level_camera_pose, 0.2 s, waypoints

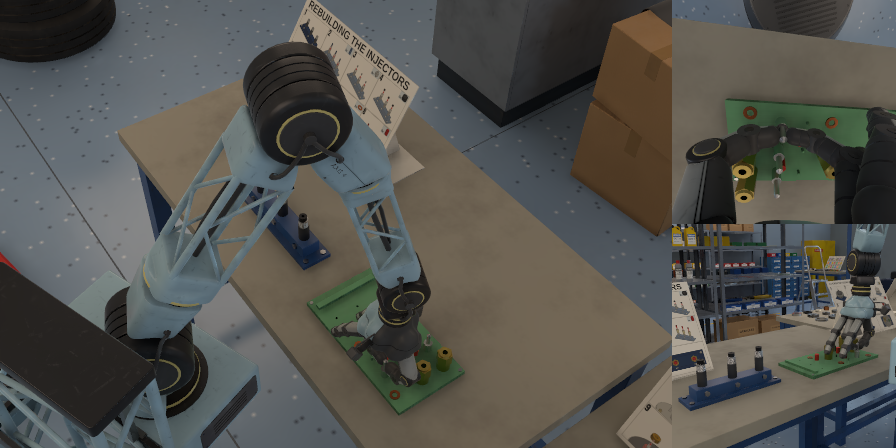R 96 1393 895, -5 100 5, -60 -7 79, 5, tips 0 -17 157, 30 112 167, 0 12 160, -30 110 168. Camera 1434, 0 74 67, 100 0 0
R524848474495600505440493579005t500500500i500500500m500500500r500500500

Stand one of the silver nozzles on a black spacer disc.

R523841474495600505440493579000t500503498i500492505m500495498r500492505
